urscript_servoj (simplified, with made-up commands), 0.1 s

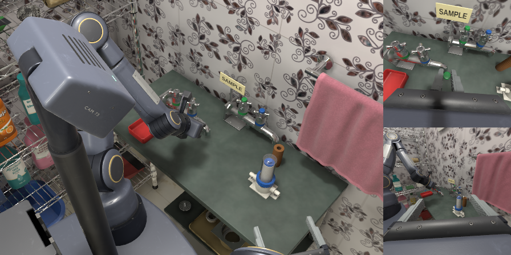R joints 49 4 -2 133 60 88 26, 309 -209 293, 45 89 -7, 89 -44 6, 110. L joints 38 28 41 141 45 -54 127, 438 266 134, 71 23 -66, 31 -95 0, 17. Torso joints 499. Base. Camera -113 -440 1123, 39 53 -75, 80 -60 0
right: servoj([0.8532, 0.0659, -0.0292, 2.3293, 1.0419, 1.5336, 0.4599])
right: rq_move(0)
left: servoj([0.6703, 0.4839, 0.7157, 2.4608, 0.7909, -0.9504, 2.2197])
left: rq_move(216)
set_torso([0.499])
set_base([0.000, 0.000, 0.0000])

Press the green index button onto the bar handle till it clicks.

left: servoj([0.7879, 0.3290, 0.6925, 2.3898, 0.8297, -0.7381, 2.1505])
left: rq_move(255)
set_base([0.000, 0.000, 0.0001])
